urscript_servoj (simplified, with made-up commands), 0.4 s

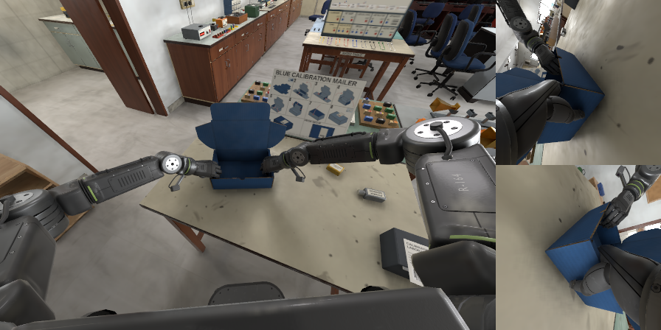R joints 91 38 -127 90 107 -14 -58, 559 -131 22, 38 -7 -92, 5 100 -5, 6, tips 12 31 104, 18 49 104, 3 50 104, -11 49 102, -23 50 91. L joints 63 46 -86 92 94 -33 -66, 547 115 32, 38 -6 -92, 2 100 -5, 5, tips 11 -41 104, 18 -59 105, 3 -59 105, -11 -60 102, -23 -63 92. Torso joints 776. Base. Head -4 50. Camera 135 -9 591, 64 -4 -77, -7 -100 0
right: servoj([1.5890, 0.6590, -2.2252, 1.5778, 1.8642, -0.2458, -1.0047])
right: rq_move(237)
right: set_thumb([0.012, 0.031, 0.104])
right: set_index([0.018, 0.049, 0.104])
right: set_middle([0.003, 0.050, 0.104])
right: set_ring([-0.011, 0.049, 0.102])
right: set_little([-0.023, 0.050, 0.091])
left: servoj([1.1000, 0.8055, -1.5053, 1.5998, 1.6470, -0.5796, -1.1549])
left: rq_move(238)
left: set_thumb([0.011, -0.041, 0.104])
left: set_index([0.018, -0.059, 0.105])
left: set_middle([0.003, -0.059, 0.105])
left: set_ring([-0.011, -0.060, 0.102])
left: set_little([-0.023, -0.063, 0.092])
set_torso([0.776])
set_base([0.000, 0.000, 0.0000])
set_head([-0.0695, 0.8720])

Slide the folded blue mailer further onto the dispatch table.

right: servoj([1.5808, 0.6576, -2.2154, 1.5702, 1.8721, -0.2512, -1.0156])
right: rq_move(255)
right: set_thumb([0.013, 0.045, 0.099])
right: set_index([0.017, 0.045, 0.103])
right: set_ring([-0.010, 0.046, 0.101])
left: servoj([1.0996, 0.7992, -1.5055, 1.5909, 1.6495, -0.5811, -1.1566])
left: rq_move(254)
left: set_thumb([0.013, -0.054, 0.098])
left: set_index([0.018, -0.057, 0.104])
left: set_middle([0.003, -0.053, 0.103])
left: set_ring([-0.011, -0.058, 0.102])
left: set_little([-0.023, -0.062, 0.092])
set_base([0.000, 0.001, -0.0007])
